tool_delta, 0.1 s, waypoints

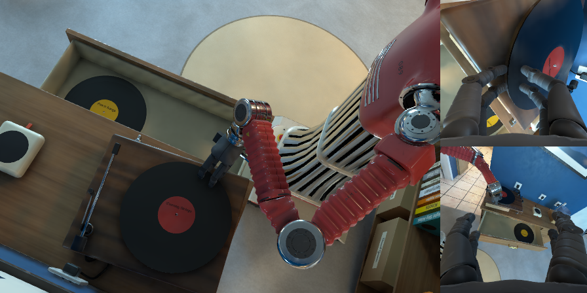R 263 656 783, -48 42 -77, -85 -43 30, 126, tips 18 -74 147, 18 74 147, -18 74 147, -18 -74 147. L 90 1042 304, -35 83 -44, -53 -56 -64, 22, tips 18 19 147, 18 -19 146, -18 -19 146, -18 19 147. Camera 1927, 10 93 35, 99 -11 0

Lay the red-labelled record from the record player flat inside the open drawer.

R500500500500500500500 L500501502500500500501i500500499m500500499r500500499
